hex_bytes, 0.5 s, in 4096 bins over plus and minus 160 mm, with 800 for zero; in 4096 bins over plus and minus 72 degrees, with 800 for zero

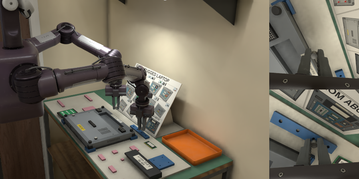R 47 737 1381, 1 100 0, 93 -1 -38, 12. L -91 698 1544, 1 100 0, 100 -1 5, 12. Base. Camera 1564, 1 36 93, 100 -1 0

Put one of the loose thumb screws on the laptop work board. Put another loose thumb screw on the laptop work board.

81B7FA8C780D804800CB4800800800800800800FFF800800800
